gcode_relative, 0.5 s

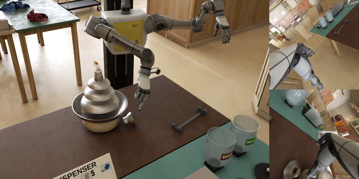R 763 -166 172, -2 -39 -92, 98 -19 6, 72, tips 9 -10 133, 16 110 135, 7 47 80, -11 43 71. L 386 576 292, 0 0 -100, -100 0 0, 104, tips 9 10 133, 25 -112 135, 7 -113 135, -11 -113 131. Base. Camera 1855 -613 1022, -78 30 -55, 35 94 2

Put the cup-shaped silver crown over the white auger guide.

T1 G91 G1 X-28.8 Y18.8 Z-74.0 A-15.4 B5.4 C4.9 S72.5
